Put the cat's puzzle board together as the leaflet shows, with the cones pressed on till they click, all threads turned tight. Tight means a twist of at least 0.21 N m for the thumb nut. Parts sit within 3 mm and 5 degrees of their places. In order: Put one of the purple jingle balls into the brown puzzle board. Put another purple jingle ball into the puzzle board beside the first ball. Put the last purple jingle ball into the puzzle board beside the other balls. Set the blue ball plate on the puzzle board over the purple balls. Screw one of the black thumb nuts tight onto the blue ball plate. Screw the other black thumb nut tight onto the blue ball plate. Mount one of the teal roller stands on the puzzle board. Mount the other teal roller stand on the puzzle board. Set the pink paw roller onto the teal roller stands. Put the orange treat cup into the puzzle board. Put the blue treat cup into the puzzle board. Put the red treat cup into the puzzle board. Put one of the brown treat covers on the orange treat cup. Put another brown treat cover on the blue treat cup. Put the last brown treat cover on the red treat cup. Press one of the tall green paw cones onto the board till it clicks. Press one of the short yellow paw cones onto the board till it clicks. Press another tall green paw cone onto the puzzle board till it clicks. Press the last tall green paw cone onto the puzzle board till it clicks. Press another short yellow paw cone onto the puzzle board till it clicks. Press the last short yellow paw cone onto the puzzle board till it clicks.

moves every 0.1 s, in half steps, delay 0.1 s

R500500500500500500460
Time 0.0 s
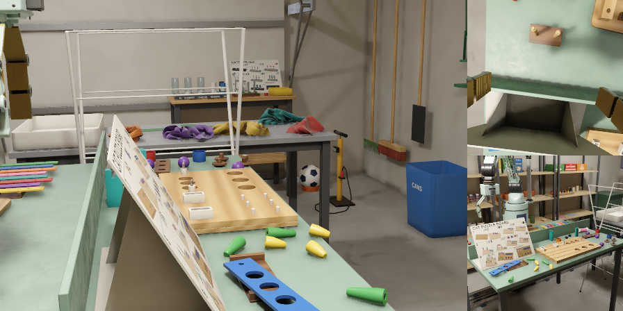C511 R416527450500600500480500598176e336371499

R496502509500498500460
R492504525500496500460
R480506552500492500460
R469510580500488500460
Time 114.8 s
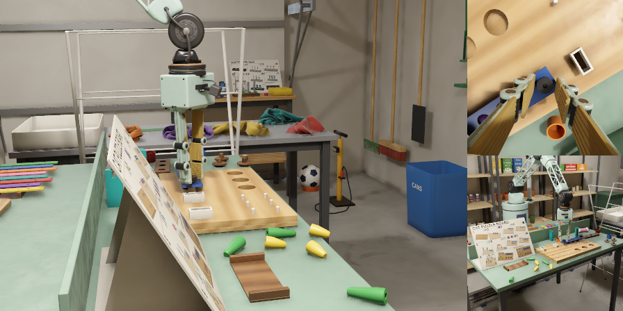C511 R470576580500600500450500414037e384411571

hold
hold
R500500500500514500500
R500500500500546500500
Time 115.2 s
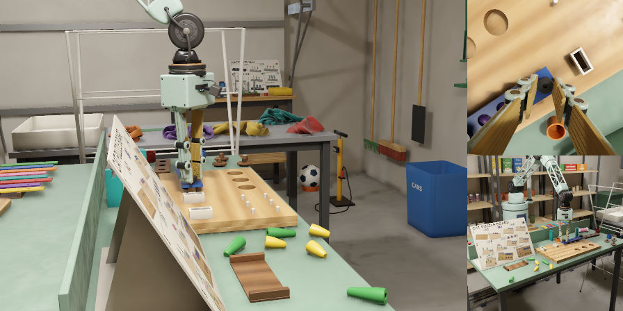C511 R470576580500600500449500414028e384411571

R500500500500572500500
R500500500500582500500
R500500500500580500500
R500500500500580500500
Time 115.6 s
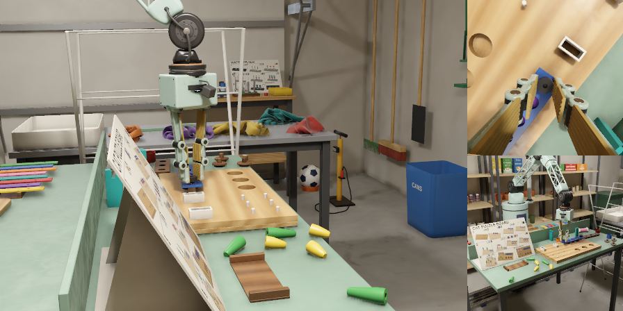C511 R470576580500600500417500444028e384411571

R500500500500582500500
R500500500500582500500
R500500500500582500500
R500500500500580500500
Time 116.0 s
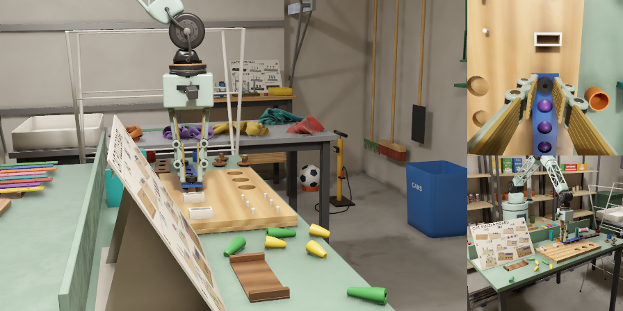C511 R470576580500600500400500502028e384411571

R500500500500580500500
R500500500500582500500
R500500500498582499500
R500500500498580499500
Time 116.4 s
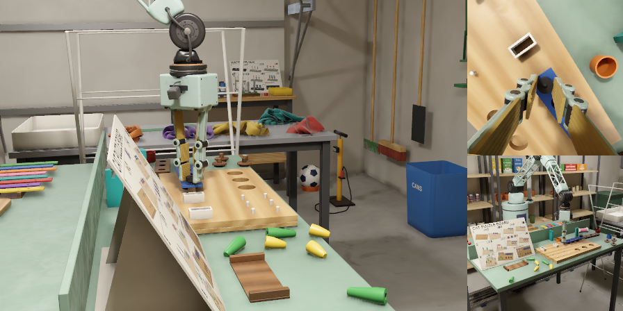C511 R470576580499600500419499558028e385411570

R500500500498580499500
R500500500501582498500
R500500500500582500500
R500500500500582500500
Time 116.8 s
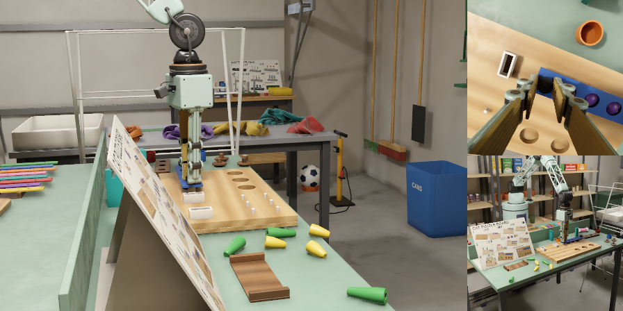C511 R470576580500600500466500594028e384411570

R500498500499580502500
R500498500500582500500
R500498500498582499500
R500498500498582499500
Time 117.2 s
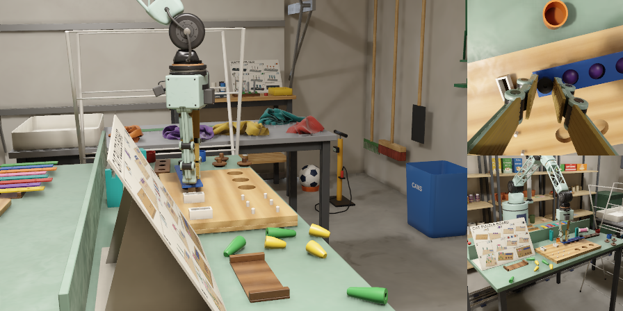C511 R470576580500600500525500597028e384411570

R500498500500580500500
R500498500502580501500
R500498500500582500500
R500498500500582500500
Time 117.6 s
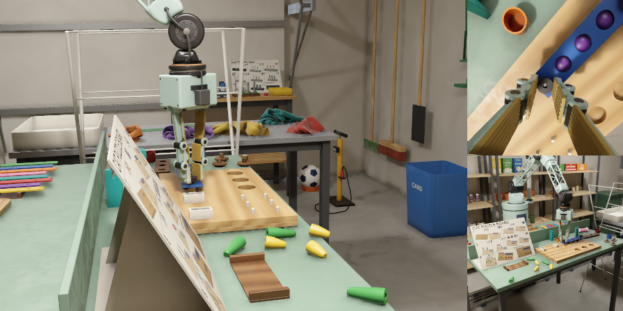C511 R470576580500600500576500566028e384411570

R500498500500580500500
R500498500500580500500
R500498500500582500500
R500498500500582500500
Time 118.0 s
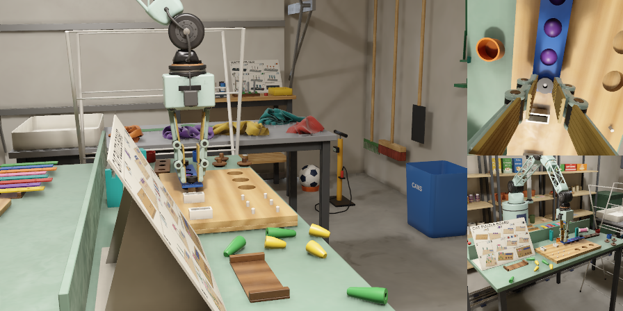C511 R470576580500600500599500511028e384411571

R500498500500582500500
R500498500500582500500
R500498500500580500500
R500498500501580498500
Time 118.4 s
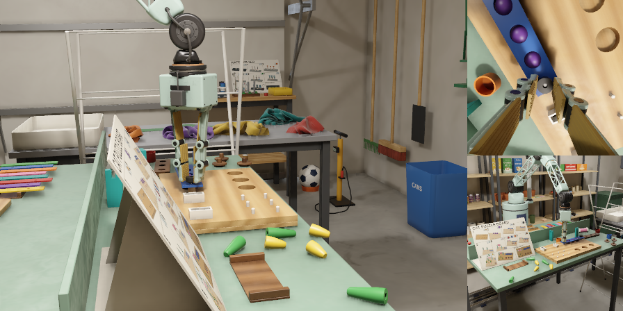C511 R470576580499600499588500452028e385411571

R500498500501560498500
R500498500500528500500
hold
hold
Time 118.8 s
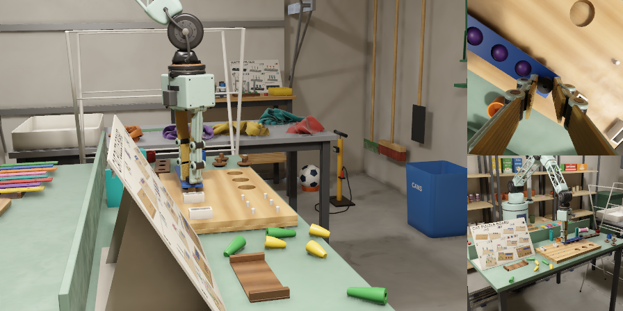C511 R470576580500600500561500421028e384411571

R500498500501500498500
hold
R500498500500522500500
R500498500499554502500
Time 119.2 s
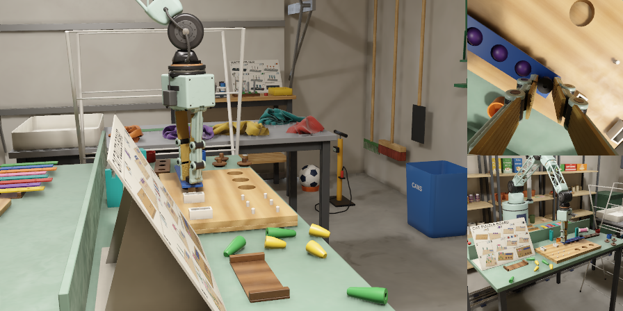C511 R470576580500600500561500421028e384411570

R500498500500570500510
R500498500501546498500
R500498500501518498500
R500500500500502500500
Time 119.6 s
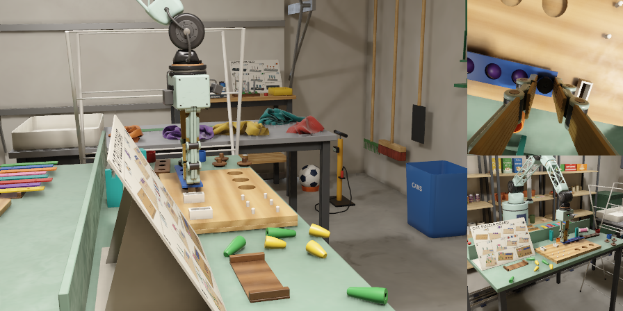C511 R470576580500600500526500404036e384411571

R500502500500494500500
R500500500500466500500
R498500499500436500500
R500500500500420500500
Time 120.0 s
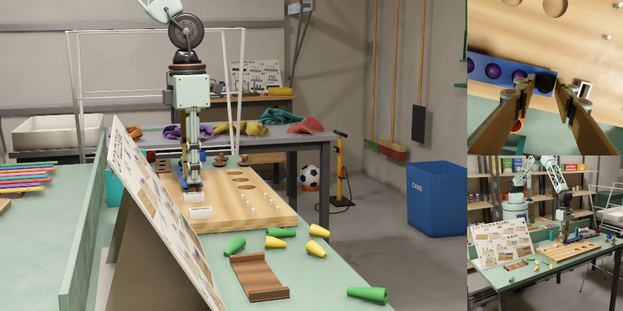C511 R470576580500600500534500406039e384411570

R500500500500418500500
R500500500500418500500
R500500500500418500500
R500500500500418500500
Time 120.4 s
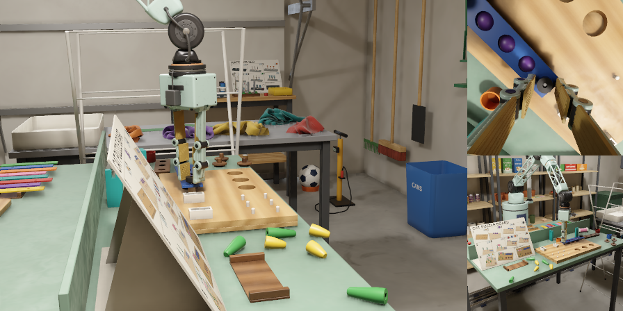C511 R470576580500600500581500442039e384411570

R500500500500418500500
R500500500500420500500
R500500500500418500500
R500500500500418500500
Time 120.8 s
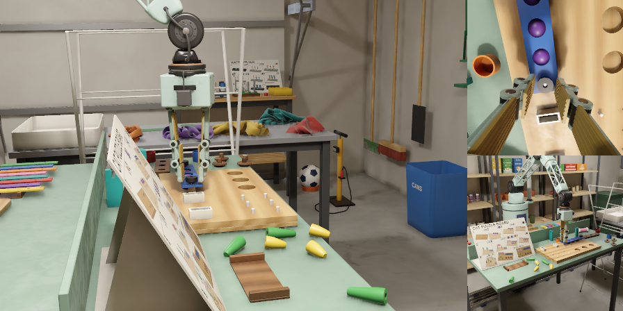C511 R470576580500600500600500498039e384411570

R500500500500420500500
R500500500500420500500
R500500500500418500500
R500500500500418500500
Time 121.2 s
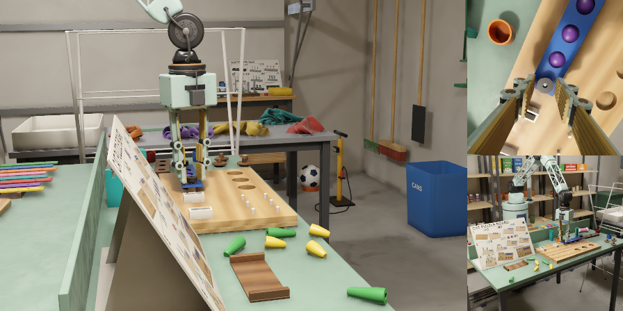C511 R470576580500600500583500555039e384411570

R500500500500420500500
R500500500500420500500
R500500500500420500500
R500500500500418500500
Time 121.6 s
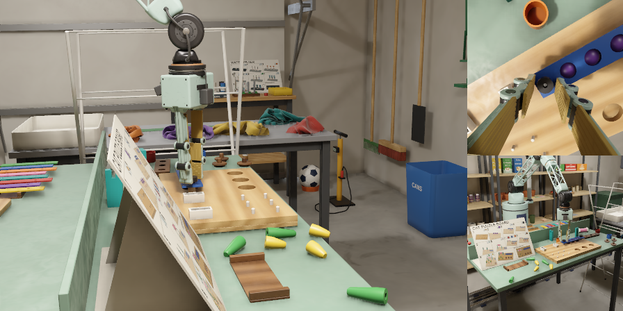C511 R470576580500600500537500593039e384411570

R500500500500418500500
R500500500500420500500
R500500500500420500500
R500500500500418500500
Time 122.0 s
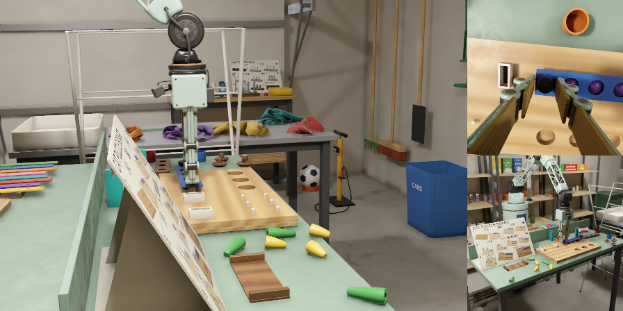C511 R470576580500600500478500597039e384411570

R500500500500418500500
R500500500500420500500
R500502500500420500500
R500500500500420500500
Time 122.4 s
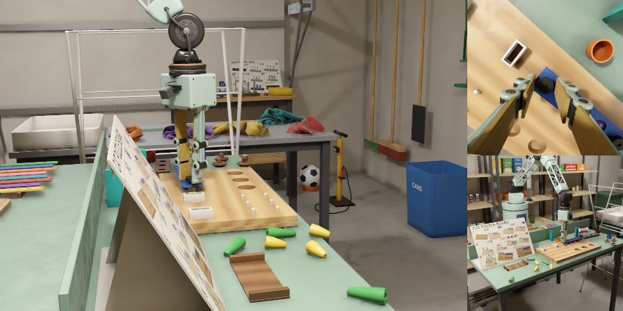C511 R470576580500600500426500567039e384411570

R500500500500420500500
R500500500500418500500
R500500500500418500500
R500500500500418500500
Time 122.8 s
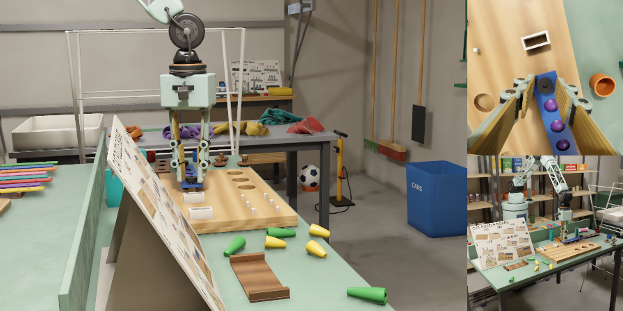C511 R470576580500600500401500514039e384411570

R500500500500420500500
R500500500500420500500
R500500500500418500500
R500500500500418500500
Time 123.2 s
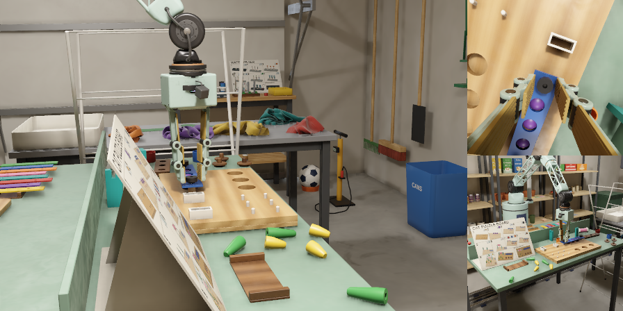C511 R470576580499600500411499455039e384411571

R500500500500420500500
R500500500500440500500
hold
hold
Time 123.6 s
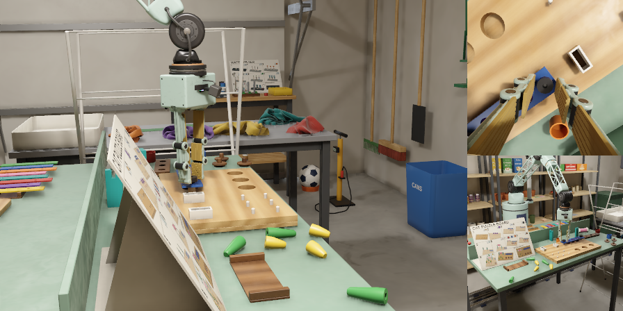C511 R470576580500600499448499415039e384411571

R500500500500500500461
hold
hold
hold
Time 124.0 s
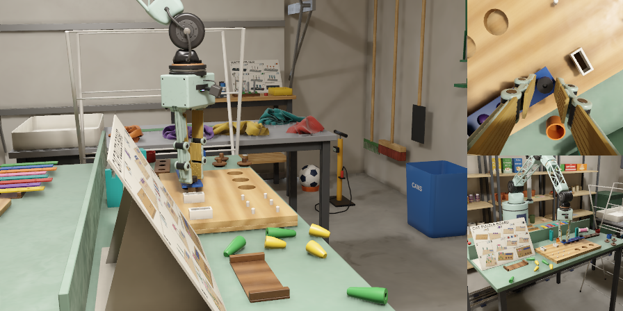C511 R470576580500600499450499413031e384411571

hold
R500500500500522500500
R500500500500554500500
R500500500500576500500
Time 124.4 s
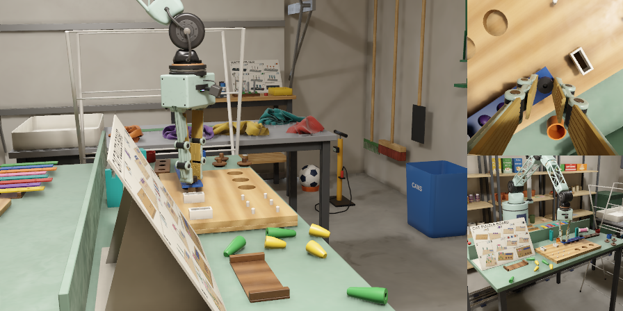C511 R470576580500600499445499416029e384411571

R500500500500582500500
R500500500500582500500
R500500500500582500500
R500500500500580500500
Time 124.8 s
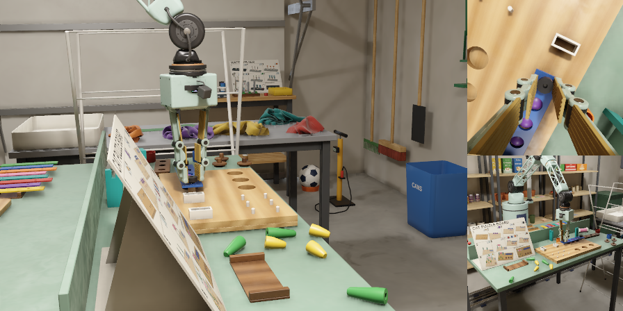C511 R470576580500600500408500460029e384411571

R500500500500580500500
R500500500500580500500
R500500500500582500500
R500500500498582499500
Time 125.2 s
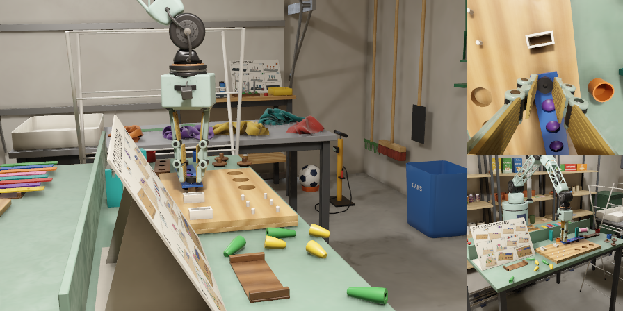C511 R470576580499600500402499519029e385411571

R500498500498582499500
R500498500498580499500
R500498500501582498500
R500498500501582498500
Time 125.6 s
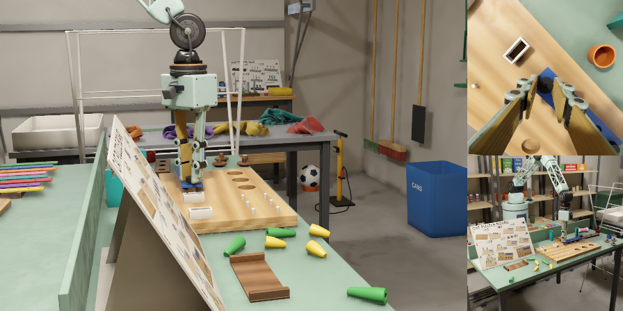C511 R470576580499600500430500571029e385411571

R500498500500580500500
R500498500499580502500
R500498500500582500500
R500498500499582497500
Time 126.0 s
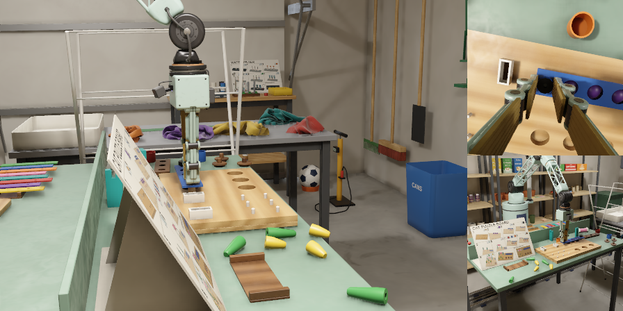C511 R470576580499600500483500599029e385411571

R500498500498582499500
R500498500501582503500
R500498500502580501500
R500498500499580497500
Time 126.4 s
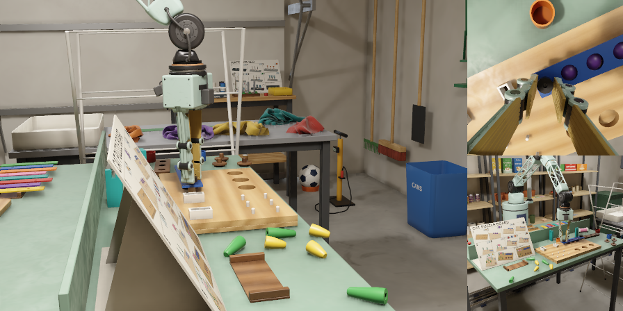C511 R470576580499600500543500591029e385411571

R500498500498580499500
R500498500502582501500
R500498500502582501500
R500498500500582500500
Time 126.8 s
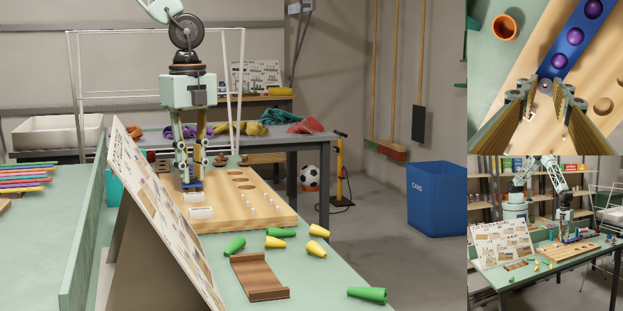C511 R470576580500600500586500551028e384411571

R500498500498582499500
R500498500500580500500
R500498500500580500500
R500498500501582498500
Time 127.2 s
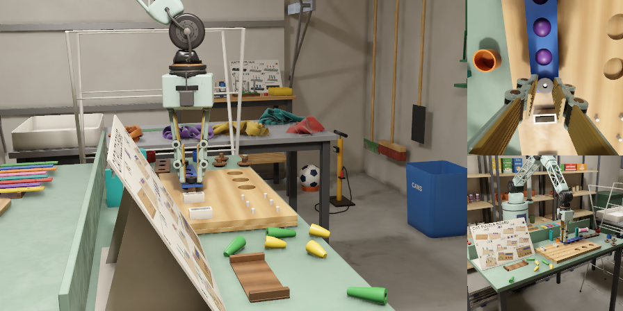C511 R470576580499600500600500493028e385411571

R500498500501582498500
R500498500500582500500
R500498500500582500500
R500498500500580500500
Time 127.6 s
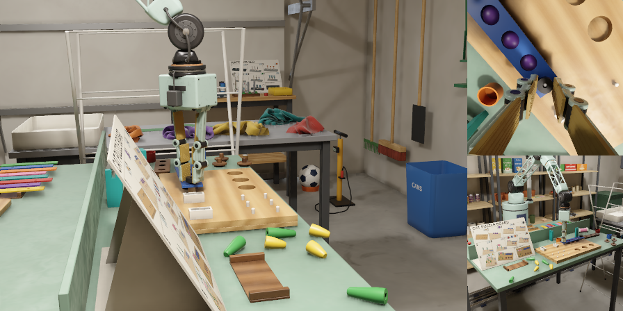C511 R470576580500600500578500437028e384411571

R500498500500582500500
R500498500500572500510
R500498500500540500500
R500498500500512500500
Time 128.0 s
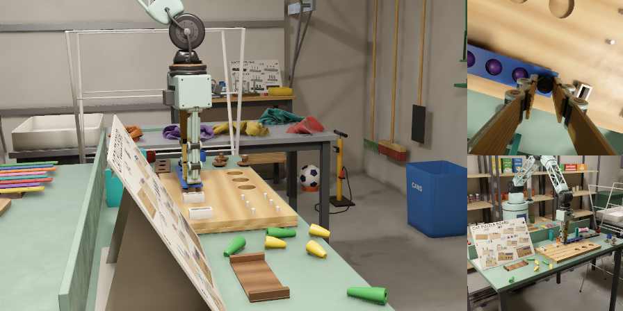C511 R470576580500600500531500405028e384411571

hold
R500500500500490500500
R500500500500460500500
R500500500500432500500
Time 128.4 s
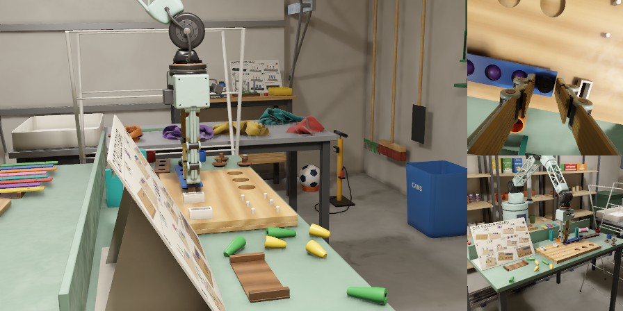C511 R470576580500600500528500404039e384411571

R500500500500418500500
R498500499500416500500
R498500499500418500500
R500500500500418500500
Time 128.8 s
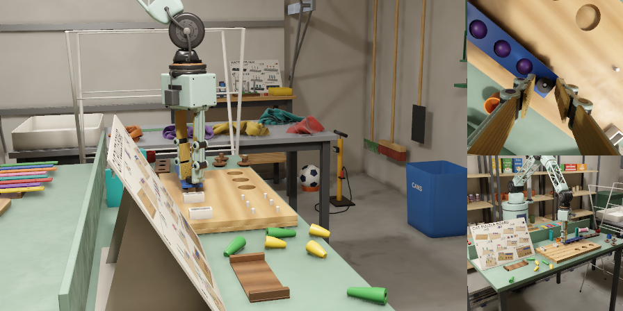C511 R470576580500600500574500433039e384411571

R502500501500420500500
R500500500500420500500
R500500500500418500500
R500500500500420500500
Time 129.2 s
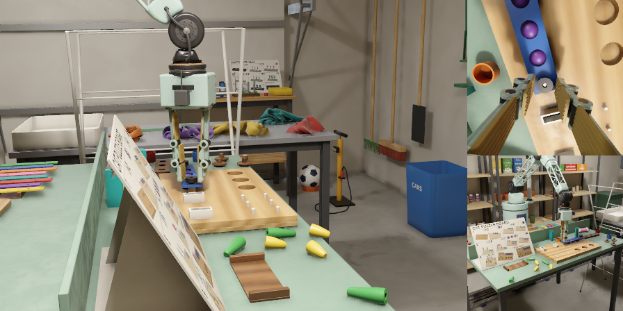C511 R470576580500600500599500486039e384411571

R500500500500446500500
hold
R500500500500498500500
hold
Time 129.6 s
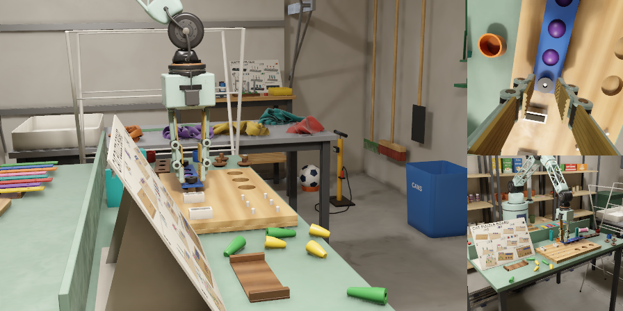C511 R470576580500600500597500526039e384411571

R500500500500498500500
R500500500500474500500
R500500500500442500500
R500500500500422500500
R500500500500418500500
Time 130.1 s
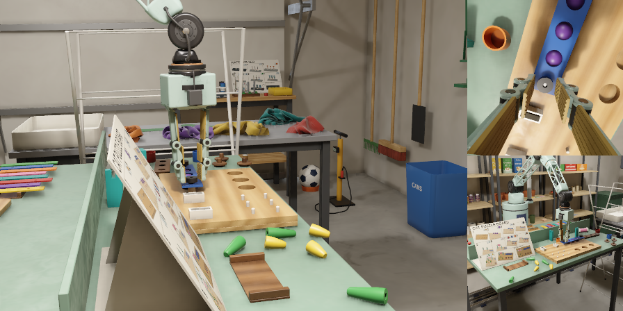C511 R470576580500600500589500545039e384411571

R500500500499418502500
R500500500499418502500
R500500500500418500500
R500500500500420500500
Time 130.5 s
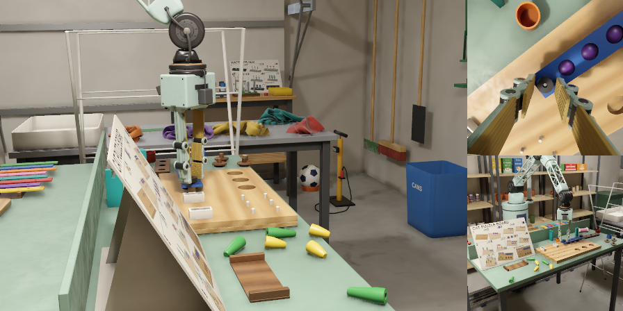C511 R470576580500600500548501588039e384411571

R500500500500420500500
R500502500500418500500
R498500499500418500500
R500500500500420500500
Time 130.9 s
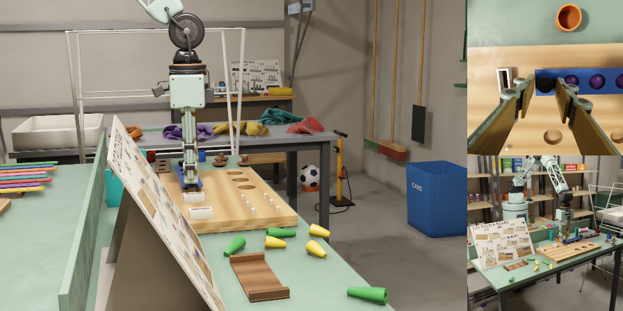C511 R470576580500600500489500599039e384411571

R500500500500420500500
R500500500500420500500
R500500500500418500500
R500500500500418500500
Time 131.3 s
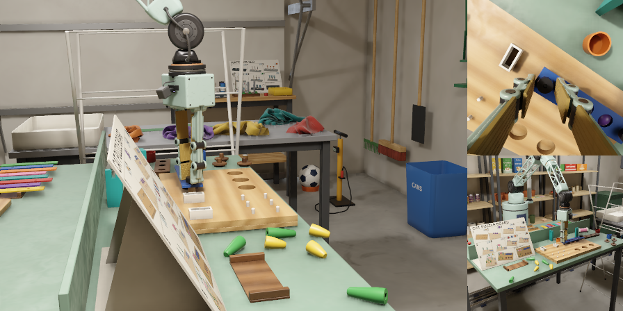C511 R470576580500600500435500576039e384411571

R500500500500420500500
R500500500500420500500
R500500500500418500500
R500500500500418500500
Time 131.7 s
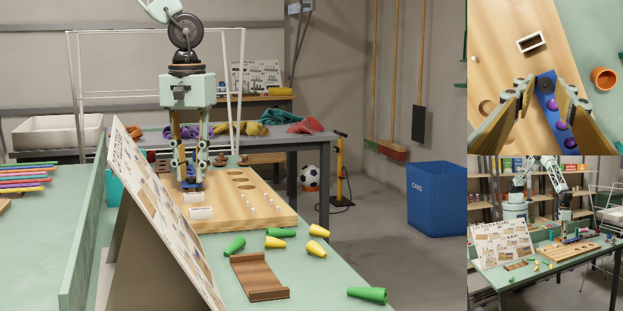C511 R470576580500600500403500525039e384411571

R500500500500420500500
R500500500500420500500
R500500500500418500500
R500500500500418500500
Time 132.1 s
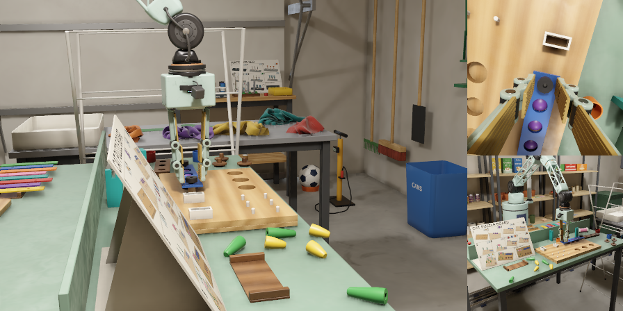C511 R470576580500600500406500466039e384411571

R500500500500420500500
R500500500500422500500
R500500500500446500500
R500500500500478500500
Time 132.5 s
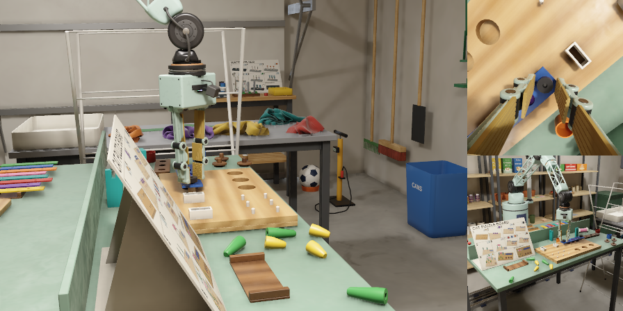C511 R470576580500600500442500419039e384411571

hold
R500500500500502500461
hold
hold
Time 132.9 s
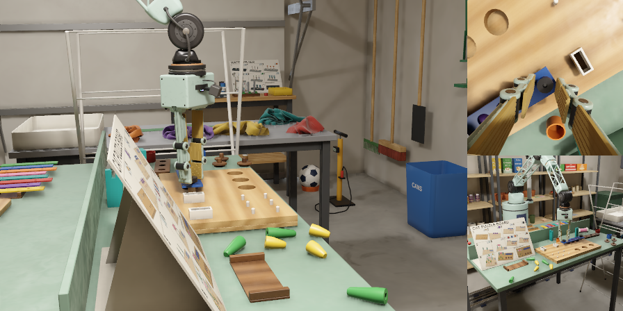C511 R470576580500600500450500414039e384411571

hold
R500500500500502500500
R500500500500526500500
R500500500500560500500
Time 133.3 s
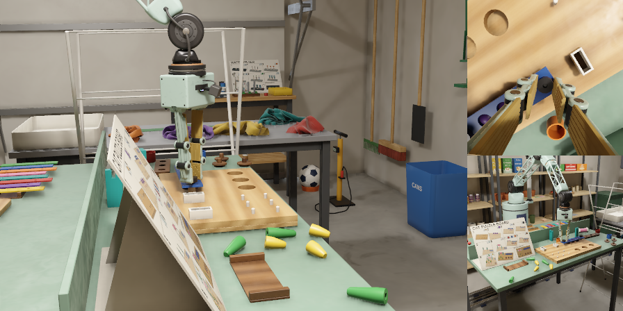C511 R470576580500600500449500414028e384411571

R500500500500580500500
R500500500500584500500
R500500500500582500500
R500500500500582500500
